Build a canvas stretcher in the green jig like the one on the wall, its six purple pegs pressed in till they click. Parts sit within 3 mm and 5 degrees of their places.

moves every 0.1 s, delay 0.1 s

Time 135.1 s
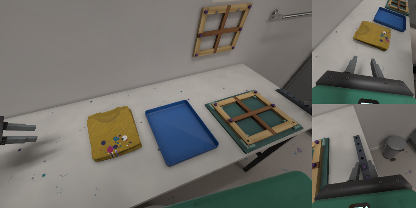C546 R701634378486571569598499521025e656561271 L393609318561568542556500417043e338562205

R499500499
hold
R500498499500500500475
R500498499
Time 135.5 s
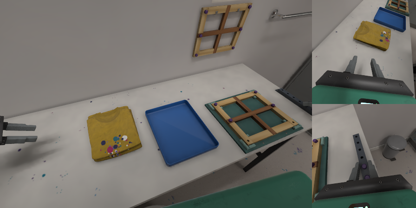C546 R701636378486571569598499521025e656561272 L393608318561568542556500417043e338562205

hold
hold
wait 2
R499489499
R498478499
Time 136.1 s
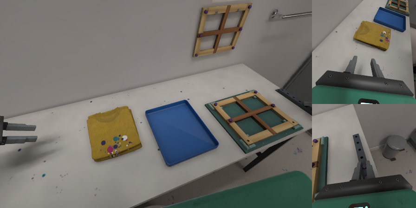C546 R701636378486571569598499521014e656561272 L393609318561568542556500417043e338562205

R494470496500499500500
R487467492500497500500
R472476484500495500500
R457486477501493500500
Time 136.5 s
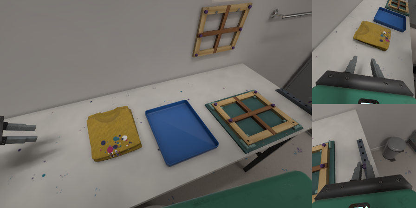C546 R699625376485571568597499523014e658562263 L393608318561568542556500417043e338562205

R450493473501492500500
R448497472500491500500
R447500473500491500500
R448501473500491501500
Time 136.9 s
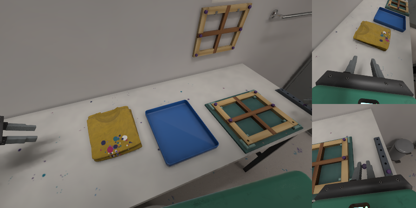C546 R679621366478571567594498533014e659564244 L393608318561568542556500417043e338562205

R448500472500491501500
R448500472500491501500
R447501472499491501500e496499475
R447500472499491501500e496499479
